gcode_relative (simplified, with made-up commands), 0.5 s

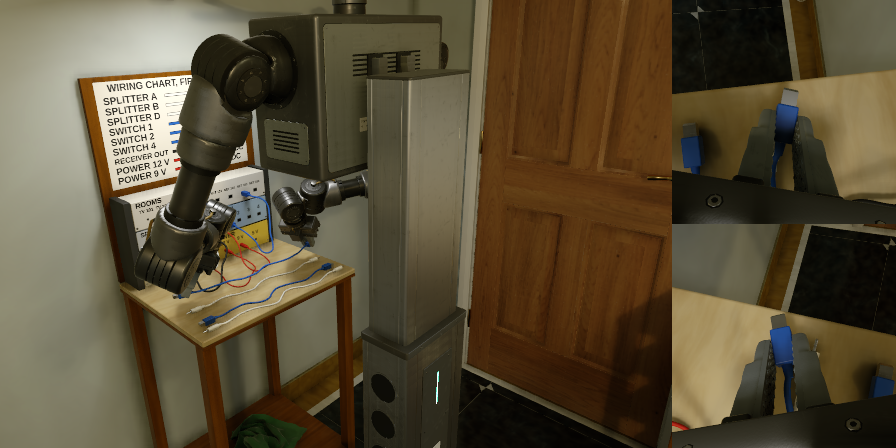R 442 -216 63, 26 -55 -79, -90 -43 1, 15. L 440 212 66, 17 47 -87, 94 -33 0, 15. Base. Camera -638 748 656, 66 -67 -35, -72 -70 -3

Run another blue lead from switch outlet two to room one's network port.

T1 G91 G1 X-7.3 Y3.1 Z49.0 A2.5 B0.7 C19.6 S0.0
T2 G91 G1 X-5.8 Y-5.2 Z45.9 A-0.3 B-0.4 C-20.1 S0.0
